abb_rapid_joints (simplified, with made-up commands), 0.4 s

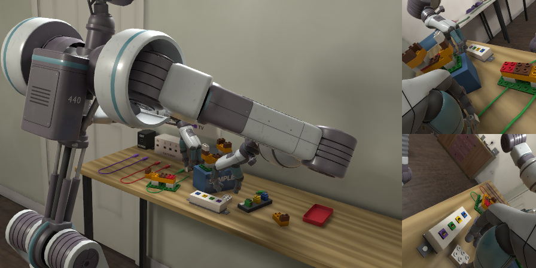R joints 73 54 -83 107 93 -48 -66, 574 -135 848, 21 3 -98, -24 97 -2, 43, tips 21 26 153, 30 90 154, 6 90 154. L joints 63 33 -54 76 90 -80 -77, 696 136 830, 0 0 -100, 26 97 0, 11, tips 21 -42 153, 30 -73 154, 6 -74 154. Torso joints 530. Base. Camera -745 -894 1547, 79 53 -31, 57 -82 5
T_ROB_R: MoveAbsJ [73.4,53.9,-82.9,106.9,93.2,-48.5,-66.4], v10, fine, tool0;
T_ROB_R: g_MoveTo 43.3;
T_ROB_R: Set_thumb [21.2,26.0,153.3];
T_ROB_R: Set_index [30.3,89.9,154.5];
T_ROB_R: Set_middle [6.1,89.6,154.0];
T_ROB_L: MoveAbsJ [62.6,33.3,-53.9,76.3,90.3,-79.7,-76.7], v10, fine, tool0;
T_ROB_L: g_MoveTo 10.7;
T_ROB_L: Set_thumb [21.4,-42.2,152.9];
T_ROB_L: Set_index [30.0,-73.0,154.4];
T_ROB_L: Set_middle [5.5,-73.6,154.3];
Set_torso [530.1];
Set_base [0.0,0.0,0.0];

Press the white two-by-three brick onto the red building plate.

T_ROB_R: MoveAbsJ [73.4,53.9,-82.8,106.9,93.3,-48.5,-66.5], v10, fine, tool0;
T_ROB_R: g_MoveTo 44.1;
T_ROB_R: Set_thumb [21.4,25.6,153.3];
T_ROB_R: Set_index [30.3,90.1,154.5];
T_ROB_R: Set_middle [6.1,89.5,154.1];
T_ROB_L: MoveAbsJ [55.7,46.4,-50.0,93.3,90.0,-71.1,-60.1], v300, fine, tool0;
T_ROB_L: g_MoveTo 0.0;
T_ROB_L: Set_thumb [22.4,-54.7,149.5];
T_ROB_L: Set_index [29.7,-64.6,151.7];
T_ROB_L: Set_middle [5.8,-68.8,152.4];
Set_base [0.2,0.1,0.0];
